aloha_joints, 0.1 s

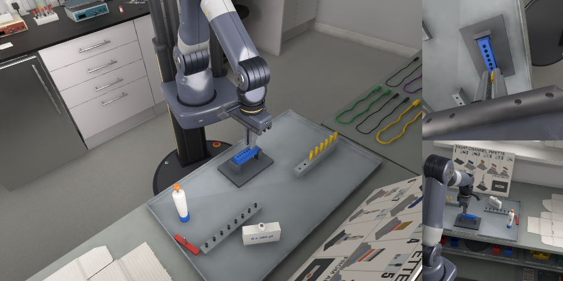R joints -2 29 96 0 55 -102, 467 17 98, 0 0 -100, -97 -25 1, 7. Torso joints 429. Base. Camera 990 -292 669, -69 25 -68, 41 91 -8
[-0.042, 0.501, 1.677, -0.004, 0.968, -1.781, 0.07, 0.429, 0.000, 0.000, 0.000]

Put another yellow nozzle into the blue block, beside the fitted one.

[-0.040, 0.515, 1.684, -0.004, 0.946, -1.783, 0.06, 0.429, 0.000, 0.000, 0.000]
